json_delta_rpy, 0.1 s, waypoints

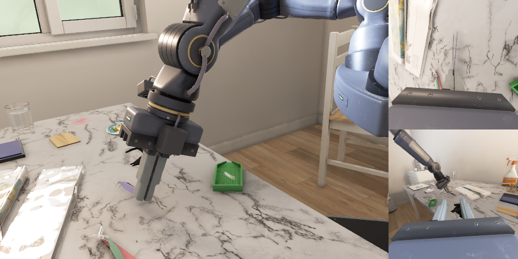R 579 128 164, 0 100 -5, 100 0 0, 32. L 526 538 38, 30 27 -91, -68 -61 -40, 2. Camera 329 942 300, 25 -90 -35, -97 -24 -6

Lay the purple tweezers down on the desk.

{"right": {"position": {"x": 0.0, "y": 0.0, "z": 0.1}, "rotation": {"roll": 0.0, "pitch": -0.2, "yaw": -0.1}}, "left": {"position": {"x": 3.2, "y": 8.8, "z": -18.6}, "rotation": {"roll": 0.0, "pitch": 0.5, "yaw": -0.1}, "grip": 0.05}}
